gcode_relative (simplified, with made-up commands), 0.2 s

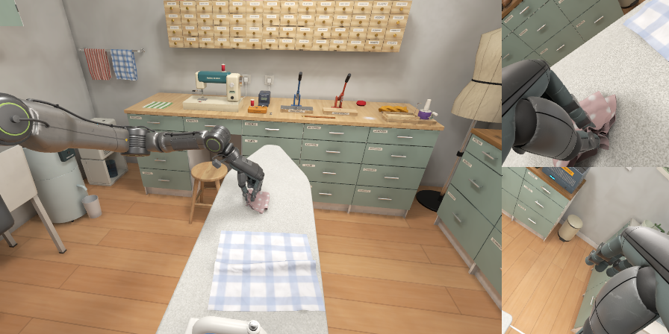R 709 45 1567, 0 0 -100, 100 0 0, 114, tips 18 -13 147, 25 124 148, 5 125 149, -15 125 145, -33 123 122. L 584 598 916, 0 0 -100, -100 -6 0, 0, tips 18 -46 149, 20 -63 150, 7 -53 75, -12 -49 68, -26 -48 62. Camera 686 -169 1469, -11 87 -48, 99 14 1

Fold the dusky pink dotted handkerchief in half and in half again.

T1 G91 G1 X0.0 Y-0.1 Z0.0
T2 G91 G1 X0.7 Y0.8 Z0.5
T2 M100 (ring) 0.4 -1.7 -1.5
T2 M100 (little) -0.5 -1.2 -1.0
